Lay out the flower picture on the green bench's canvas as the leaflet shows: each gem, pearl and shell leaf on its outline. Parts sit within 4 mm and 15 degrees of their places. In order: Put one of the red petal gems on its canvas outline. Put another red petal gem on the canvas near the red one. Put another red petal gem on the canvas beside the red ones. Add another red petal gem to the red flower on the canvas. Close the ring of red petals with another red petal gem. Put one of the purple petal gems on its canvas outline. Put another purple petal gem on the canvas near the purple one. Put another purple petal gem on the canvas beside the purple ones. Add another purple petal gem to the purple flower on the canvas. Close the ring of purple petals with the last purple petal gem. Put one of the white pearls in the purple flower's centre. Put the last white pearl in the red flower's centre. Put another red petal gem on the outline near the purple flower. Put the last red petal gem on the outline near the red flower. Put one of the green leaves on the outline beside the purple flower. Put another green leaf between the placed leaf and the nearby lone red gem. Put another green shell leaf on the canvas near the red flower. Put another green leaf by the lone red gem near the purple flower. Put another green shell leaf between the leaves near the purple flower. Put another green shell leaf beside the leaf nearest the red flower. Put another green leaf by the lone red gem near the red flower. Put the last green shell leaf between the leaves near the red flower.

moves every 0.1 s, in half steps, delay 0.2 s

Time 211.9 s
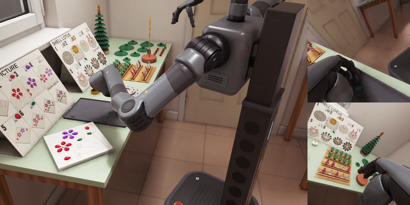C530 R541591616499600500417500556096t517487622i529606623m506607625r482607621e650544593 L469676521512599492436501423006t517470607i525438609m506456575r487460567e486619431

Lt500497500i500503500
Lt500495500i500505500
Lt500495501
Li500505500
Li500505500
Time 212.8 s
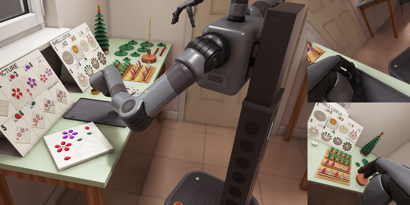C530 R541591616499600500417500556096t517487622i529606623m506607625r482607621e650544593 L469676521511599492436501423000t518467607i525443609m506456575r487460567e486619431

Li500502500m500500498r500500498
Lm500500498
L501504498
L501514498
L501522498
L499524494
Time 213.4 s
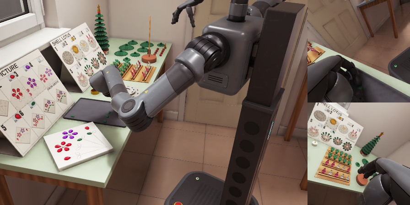C530 R541591616499600500417500556096t517487622i529606623m506607625r482607621e650544593 L469676521511599492436501423000t518467606i525444609m506456571r487460563e486619431

L497524491
L496522488
L495522485498498499500
hold
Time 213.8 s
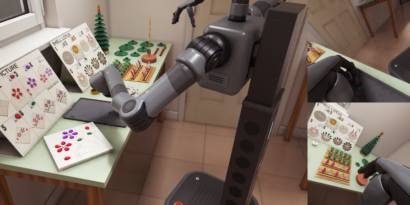C530 R542591616499600500417499556096t517487622i529606623m506607625r482607621e650544593 L469676521511599493436502423001t518467605i525443608m506456570r487460563e486620431

hold
hold
L498522489
R494500498
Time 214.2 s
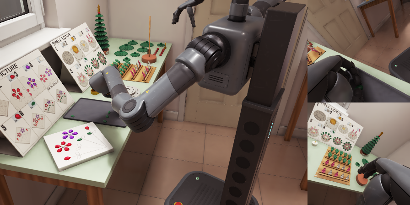C530 R542591616499600500417499556096t517487622i529606623m506607625r482607621e650544593 L468676521511599493437502423000t518466605i525442608m506456570r487460563e486619430

L498518489
L498514489
L499510490
R498500499 L500506493
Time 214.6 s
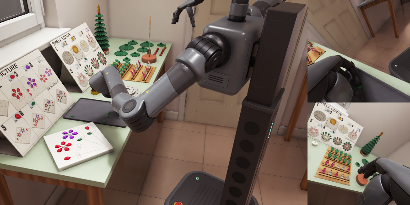C530 R541591616499600500417499556096t517487622i529606623m506607625r482607621e650544593 L468676520511599493437502423000t518466605i525442608m506456570r487460563e486619430

L499502494
L498498496
L499496497
L501492498t500499500i500502499
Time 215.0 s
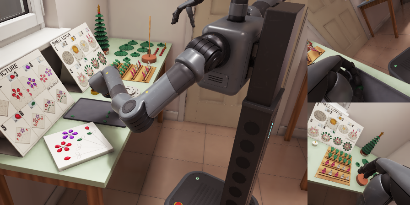C530 R541591616499600500417500556096t517487622i529606623m506607625r482607621e650544593 L468676519512599492437501423000t518466606i525443609m506456570r487460563e486619429

Lt500498500i500502499
L500498500
hold
hold
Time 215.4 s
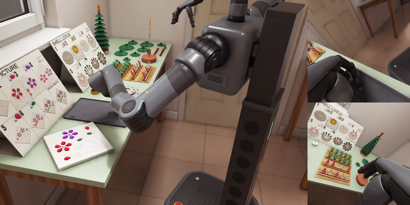C530 R541591616499600500417500556096t517487622i529606623m506607625r482607621e650544593 L468675519512599492437501423000t517466607i525444609m506456570r487460563e486619429

R500500500 L500498500
L500496500
L500494500
L500494500
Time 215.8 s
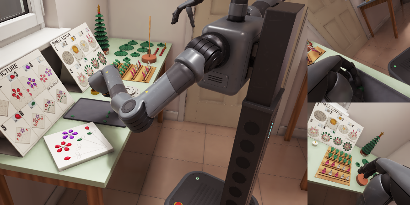C530 R541591616499600500417500556096t517487622i529606623m506607625r482607621e650544593 L468675519512599492437501423000t517466607i525444609m506456570r487460563e486619429

L500494500
L500494500
L500492500
L500494500
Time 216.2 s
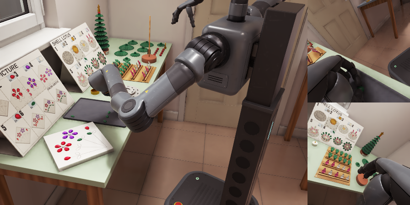C530 R541591616499600500417500556096t517487622i529606623m506607625r482607621e650544593 L468673519512599492437501423000t517466607i525444609m506456570r487460563e486618429

L500496500
hold
hold
hold
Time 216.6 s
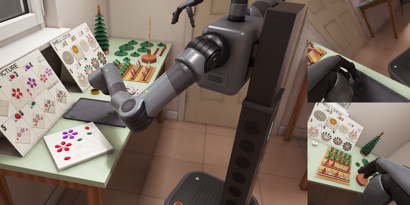C530 R541591616499600500417500556096t517487622i529606623m506607625r482607621e650544593 L468672519512599492437501423000t517466607i525444609m506456570r487460563e486618429

L499498497
L498498496
L494496491
L491494485
L486492477
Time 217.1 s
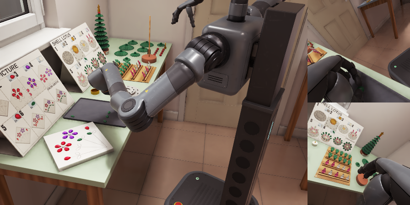C530 R541591616499600500417500556096t517487622i529606623m506607625r482607621e650544593 L468672519512599492437501423000t517466607i525444609m506456570r487460563e486617428

L482492469
L477492461
L474494455
L470492450
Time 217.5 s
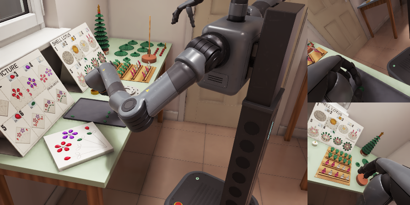C530 R541591616499600500417500556096t517487622i529606623m506607625r482607621e650544593 L465670514511599493437501423000t517466607i525444609m506456570r487460563e486615425

L469494449e501474477
L469496449
L467498448498498499500
L467498448
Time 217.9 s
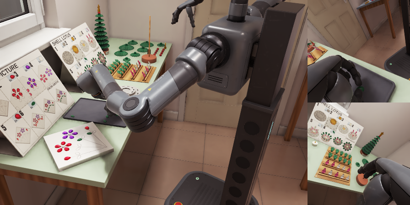C530 R541591616499600500417500556096t517487622i529606623m506607625r482607621e650544593 L459669503512599493437502422000t517466607i525444609m506456570r487460563e487611420

L469500449
L470500447500500500500
L468500446
L469500449
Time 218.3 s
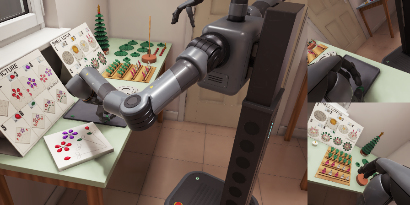C530 R541591616499600500417500556096t517487622i529606623m506607625r482607621e650544593 L452668492512599492438502422000t517466607i525444609m506456570r487460563e488608416

L469500449500498500500
L467500448
L469500449
L467500448
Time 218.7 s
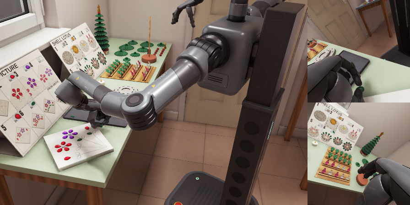C530 R541591616499600500417500556096t517487622i529606623m506607625r482607621e650544593 L446668482512599493438502422000t517466607i525444609m506456570r487460563e489605414

L467500448
L469500449
L469500449
L471500453
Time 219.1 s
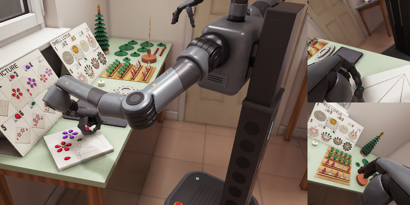C530 R541591616499600500417500556096t517487622i529606623m506607625r482607621e650544593 L438668469512599493438502421000t517466607i525444609m506456570r487460563e489604413

L475500458499498502500
L480500465
L483500475
L489500484
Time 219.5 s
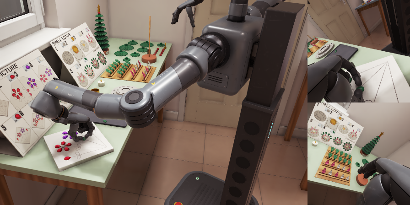C530 R541591616499600500417500556096t517487622i529606623m506607625r482607621e650544593 L432668458512599493439502421000t517466607i525444609m506456570r487460563e488603414

L494500491
L498500496
hold
hold
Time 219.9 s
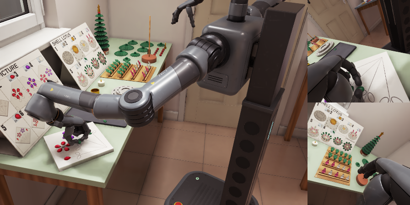C530 R541591616499600500417500556096t517487622i529606623m506607625r482607621e650544593 L430668454512599493439501421000t517466607i525444609m506456570r487460563e487603414

L500502500
L500506500
L499510502500498500500
L499512502
L500512500
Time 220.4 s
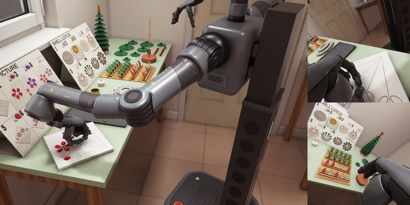C530 R541591616499600500417500556096t517487622i529606623m506607625r482607621e650544593 L430669454512599492439501421000t517466607i525444609m506456570r487460563e487603415

L500510500
L500508500
L500506500
hold
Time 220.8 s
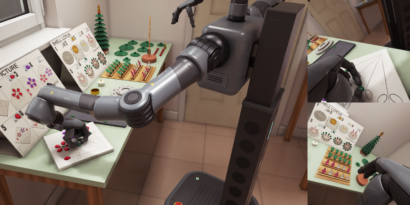C530 R541591616499600500417500556096t517487622i529606623m506607625r482607621e650544593 L430671454512599493440501420000t517466607i525444609m506456570r487460563e487604415

hold
hold
hold
hold
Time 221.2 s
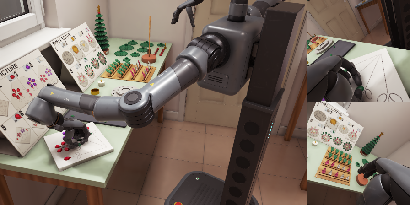C530 R541591616499600500417500556096t517487622i529606623m506607625r482607621e650544593 L430672454512599492440501420000t517466607i525444609m506456570r487460563e487604415

Li500501500
Lt500499500
Lt500501500i500499500
Lt500502500i500498500
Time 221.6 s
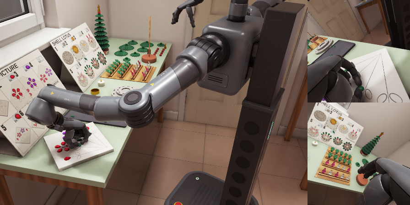C530 R541591616499600500417500556096t517487622i529606623m506607625r482607621e650544593 L430672454512599492440501420000t517466607i525444609m506456570r487460563e487604415

Lt500503500i500497500
Li500496500m500500501r500500501
Lt500502500
hold
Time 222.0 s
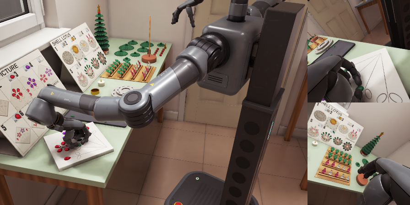C530 R541591616499600500417500556096t517487622i529606623m506607625r482607621e650544593 L430672454512599492440501420002t517467607i525442609m506456570r487460563e487605416

L500498500
L500494500t500501501
L500490500t500500501m500500501r500500501e498488496
L500484500t500499500m500500502r500500502
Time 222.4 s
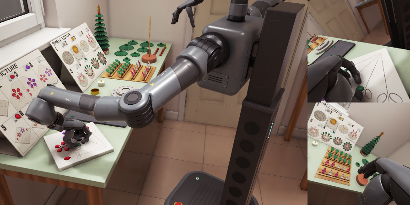C530 R541591616499600500417500556096t517487622i529606623m506607625r482607621e650544593 L430672454512599492440501420005t517469607i525439609m506456571r487460564e487604415

L502476504501496498500m500500503
L510466521501484498500
L521462542500472500500r500500501
L533474564500462500500m500500501
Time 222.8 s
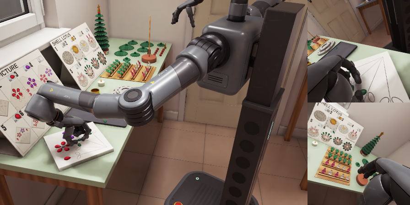C530 R541591616499600500417500556096t517487622i529606623m506607625r482607621e650544593 L430668455512599493442502419004t517469607i525439609m506456574r487460566e487602414

L538490574500460500500
L523498548501474498500
L508500517
hold
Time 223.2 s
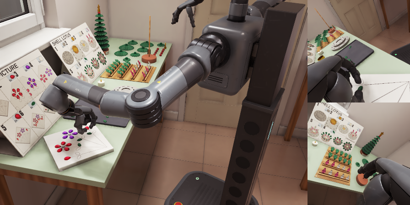C530 R541591616499600500417500556096t517487622i529606623m506607625r482607621e650544593 L436663468513599496465501407004t517468607i525439609m506456575r487460566e492599408

hold
L500500500
Lt500501500
L513500528499488502500i500499499
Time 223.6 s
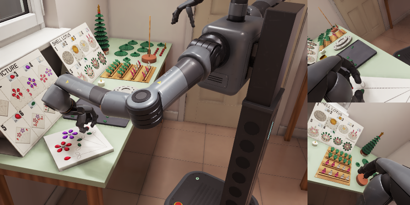C530 R541591616499600500417500556096t517487622i529606623m506607625r482607621e650544593 L436663469514599497466502406004t517468607i525439609m506456575r487460566e493599407

L533502571499468502500e515490484
L547502597500456500500i500499500e516488482
R502500501 L551500605500452500500
L551500605500452500500
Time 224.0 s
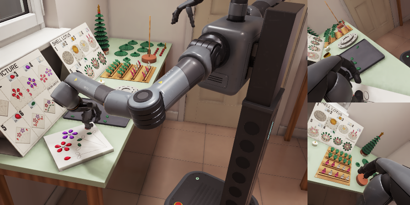C530 R541591616499600500417500556096t517487622i529606623m506607625r482607621e650544593 L441664479514599498481501402005t517469607i525438608m506456575r487460566e495598405

L550500606500452500500
L550506606502452501500
L550514606503452502500e500556522
L550518604503452502500e510592535
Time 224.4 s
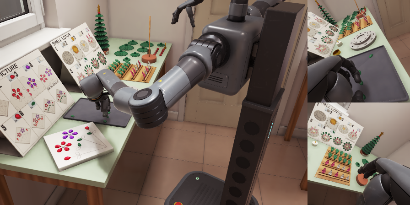C530 R541591616499600500417500556096t517487622i529606623m506607625r482607621e650544593 L451664502514599502516500401005t517469607i525438609m506456575r487460566e495597405

L546518599502452501500e518610550
L538518584502456501500
L526518562501464503500
L517514537501476503500
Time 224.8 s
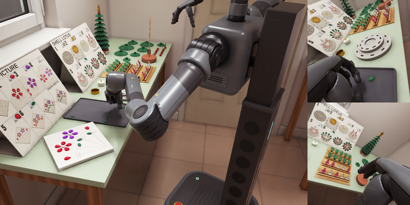C530 R541591616499600500417500556096t517487622i529606623m506607625r482607621e650544593 L461668524513599507549500413005t517469607i525438609m506456575r487460566e496613412

hold
hold
L500502500
hold
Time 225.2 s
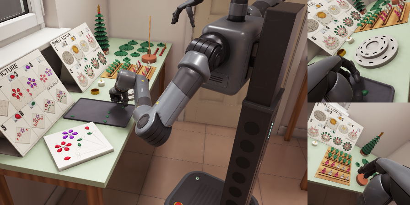C530 R541591616499600500417500556096t517487622i529606623m506607625r482607621e650544593 L464670530510599509560501420005t517469607i525438609m506456575r487460566e500625420

L500504500
L501514498500498500500
L501524498
L501524498
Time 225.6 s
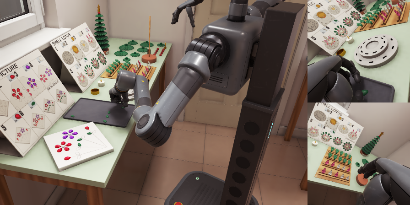C530 R541591616499600500417500556096t517487622i529606623m506607625r482607621e650544593 L464671530510599509560501420005t517469607i525438609m506456575r487460566e500625420

L500518500
L500512500
L500508500
hold
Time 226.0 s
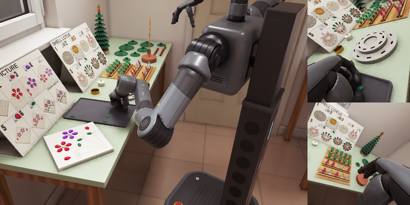C530 R541591616499600500417500556096t517487622i529606623m506607625r482607621e650544593 L464676530510599509561501421005t517469607i525438609m506456575r487460566e502627420

Lt500501501
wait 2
Lt500498501i500503500
Lt500496501i500505500
hold
Li500505500
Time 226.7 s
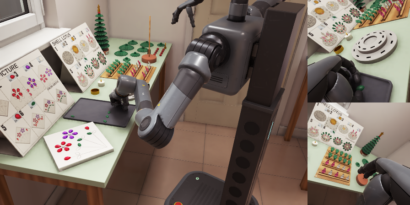C530 R541591616499600500417500556096t517487622i529606623m506607625r482607621e650544593 L464676530510599509561501421005t517469607i525439609m506456575r487460566e502627420

Lt500497501i500505500
Lt500500501i500503500
Lt500500499i500501498m500500499r500500499
Li500501498m500500497r500500498
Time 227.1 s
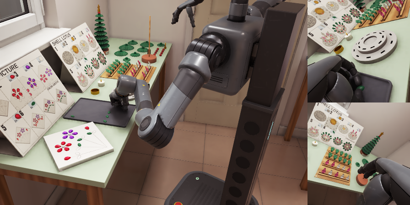C530 R541591616499600500417500556096t517487622i529606623m506607625r482607621e650544593 L464676530510599509561501421000t517466608i525444609m506456575r487460566e502627420

Lr500500497
Lt500499500i500502500m500500497
hold
hold
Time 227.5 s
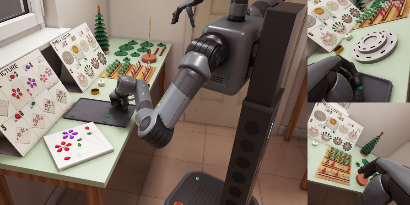C530 R541591616499600500417500556096t517487622i529606623m506607625r482607621e650544593 L464676530510599509561501421000t517467607i525444608m506456572r487460564e502627420

hold
L501516498
L501524498
L503526495
L506526494
L507526493
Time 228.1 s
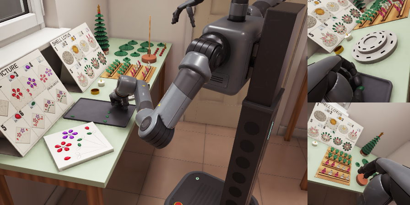C530 R541591616499600500417499556096t517487622i529606623m506607625r482607621e650544593 L464676530509599510561502421001t517468606i525444608m506456571r487460563e502628420

L511524490
hold
hold
hold
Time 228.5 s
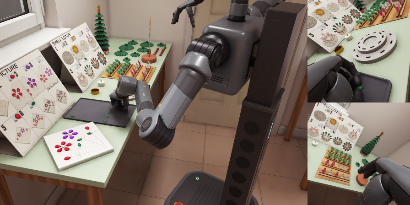C530 R541591616499600500417500556096t517487622i529606623m506607625r482607621e650544593 L465676530509599510561503421000t517466605i525443608m506456571r487460563e503628420

hold
hold
L506520494
L506516494
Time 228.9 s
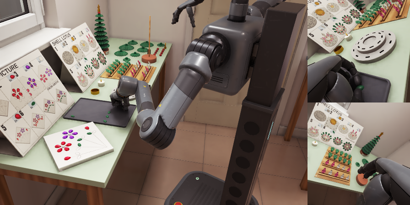C530 R541591616499600500417499556096t517487622i529606623m506607625r482607621e650544593 L465676530509599511561503421000t517466605i525443608m506456571r487460563e503628419

L506512494
L506508494
L503504495
L502502497
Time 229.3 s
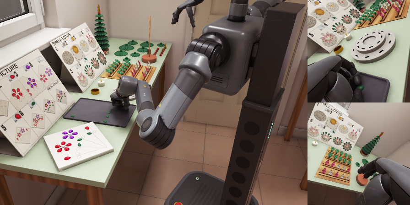C530 R541591616499600500417500556096t517487622i529606623m506607625r482607621e650544593 L465676530510599510561502421000t517466606i525443609m506456571r487460563e503628419

L501498498
L501494498
hold
Lt501498500i500502499m500500499r500499499
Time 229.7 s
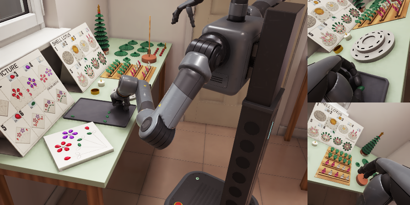C530 R541591616499600500417500556096t517487622i529606623m506607625r482607621e650544593 L466675529510599509561501421000t517467607i525444609m506456571r487460563e503627419

hold
Lr500500499
L500498500t500497499
L500496500
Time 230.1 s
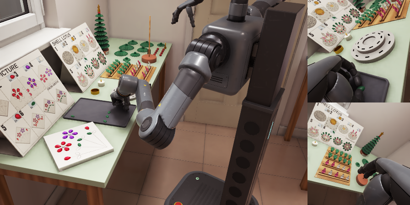C530 R541591616499600500417500556096t517487622i529606623m506607625r482607621e650544593 L466675529510599509561501421000t518467608i525445609m506456570r487459563e503627419

L500494500
L500494500
L500494500
L500492500
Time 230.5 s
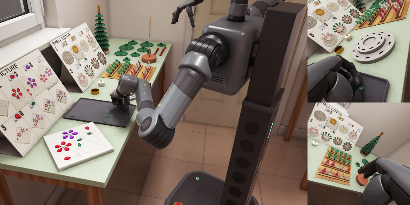C530 R541591616499600500417500556096t517487622i529606623m506607625r482607621e650544593 L466674529510599509561501421000t517467608i525445609m506456570r487459562e502627419

L500492500
L500494500
hold
hold
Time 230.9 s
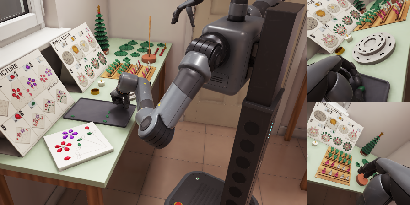C530 R541591616499600500417500556096t517487622i529606623m506607625r482607621e650544593 L466672529510599509561501421000t517467608i525445609m506456570r487459562e502626419

hold
L499498497500498500500
L498496496
L495496490500496500500
L494494484500494500500
